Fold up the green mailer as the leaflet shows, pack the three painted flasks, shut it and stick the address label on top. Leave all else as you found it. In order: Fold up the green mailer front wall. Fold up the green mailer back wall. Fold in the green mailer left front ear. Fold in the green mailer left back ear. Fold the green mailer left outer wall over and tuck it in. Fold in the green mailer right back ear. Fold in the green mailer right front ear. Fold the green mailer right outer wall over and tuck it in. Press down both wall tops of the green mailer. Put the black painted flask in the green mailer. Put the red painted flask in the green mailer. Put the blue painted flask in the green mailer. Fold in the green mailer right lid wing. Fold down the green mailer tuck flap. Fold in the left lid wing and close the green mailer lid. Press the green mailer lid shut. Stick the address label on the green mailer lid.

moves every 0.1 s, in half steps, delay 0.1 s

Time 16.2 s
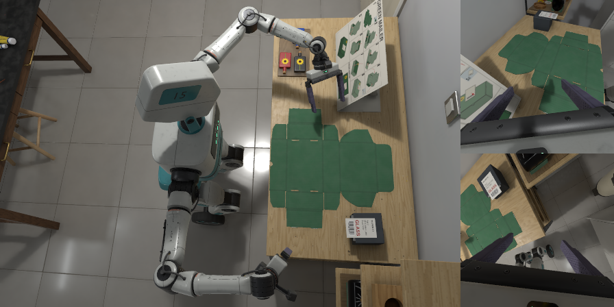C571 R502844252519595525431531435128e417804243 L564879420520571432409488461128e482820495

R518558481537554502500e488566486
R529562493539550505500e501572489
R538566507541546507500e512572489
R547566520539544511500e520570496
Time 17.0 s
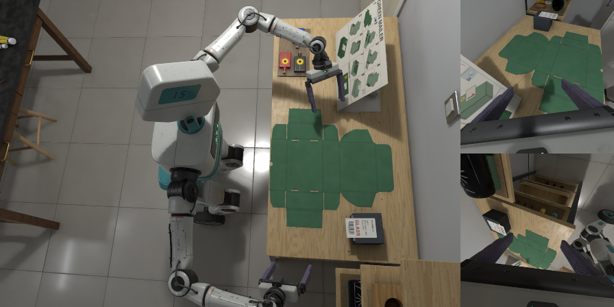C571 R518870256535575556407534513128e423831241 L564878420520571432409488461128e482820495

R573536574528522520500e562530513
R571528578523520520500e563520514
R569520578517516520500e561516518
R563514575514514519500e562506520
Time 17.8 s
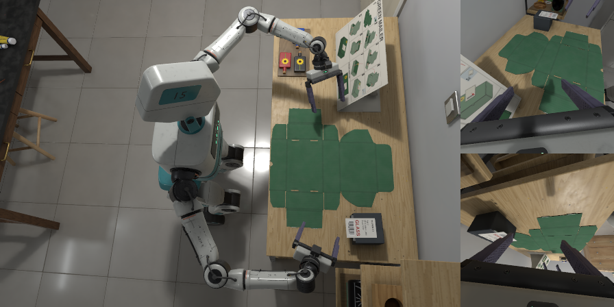C571 R547880289530567567410497544128e451838248 L564879420520571432409488461128e482820495

R531496542501508510500e537484515
R527496534498508507500e529482512
R522494526497506505500e523486511
R514496519498504504500e515490508
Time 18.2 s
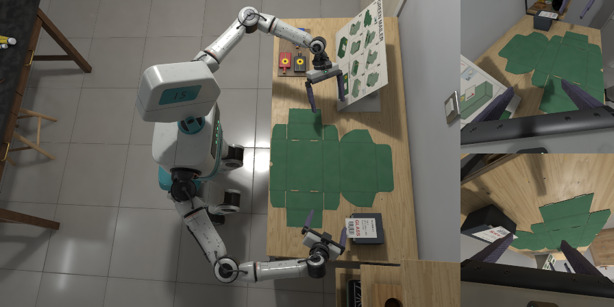C571 R554879299529570566414489549128e460835252 L564879420520571432409488461128e482820495

R508498509500502503500
hold
R501498502
hold
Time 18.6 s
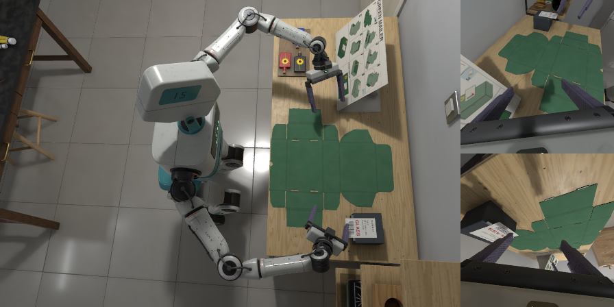C571 R556879302528571565415487551128e462833253 L564879420520571432409488461128e482820495

R500500500
R500502500500500500460 L500502500500500500460
R500542497500500500460 L502542499500500500460
R502596499500500500460 L503596500500500500460
R500592500500500500500 L500590500498500501460
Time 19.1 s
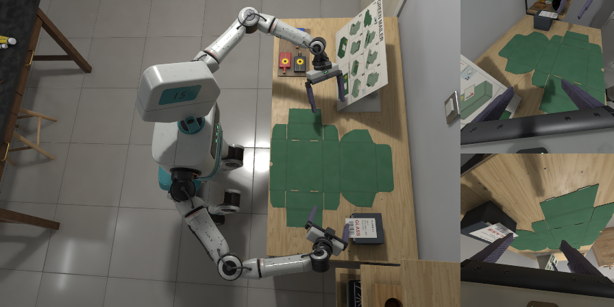C571 R556882302529571565415488551128e462835254 L564882420520571432409488461127e482822495

R490582501501498513460 L504542499500498500460
R504524507505498509460 L506510498500500500460
R497492503501500504460 L497494503500500500460
R498496501500500503460 L497498500500500500460
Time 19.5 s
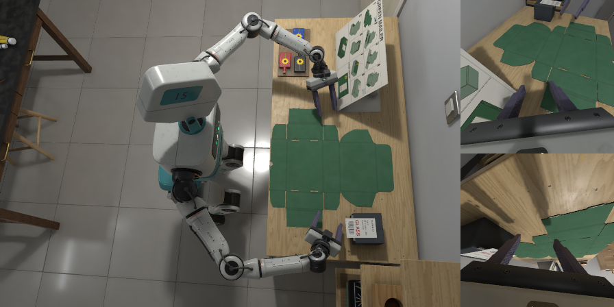C571 R557894302530570565415489551088e462840254 L564894420520570432409487461043e483827494

R500502500500500503460 L502502499500500500465
R500500500500500500460
R499498498500500500460
R499500498500500500460
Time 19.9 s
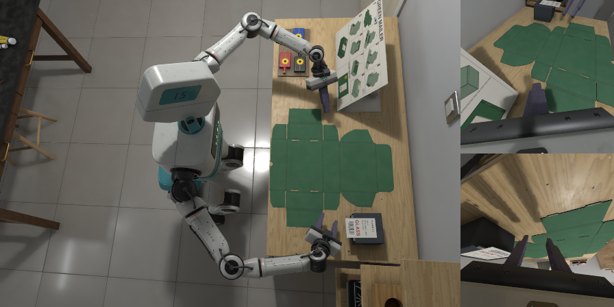C571 R556894302529571565415488551048e462839254 L564894420520570432409487461000e483827494

R500500500500500500460 L500500500
R500500500500500500460
R500500500500500500475
hold
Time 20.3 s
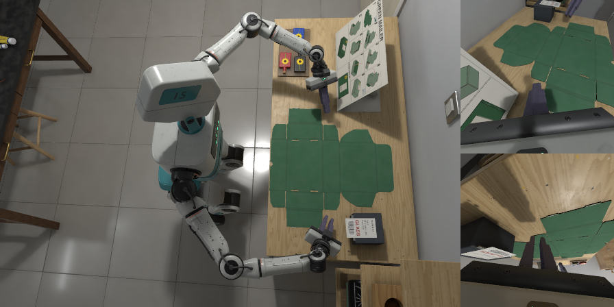C571 R556894301529571565415488551000e462839254 L564894420520570432409487461000e483827494

R500506500 L500506500
R498530501 L500530500
R497546503 L498546501
R496542501 L498540501
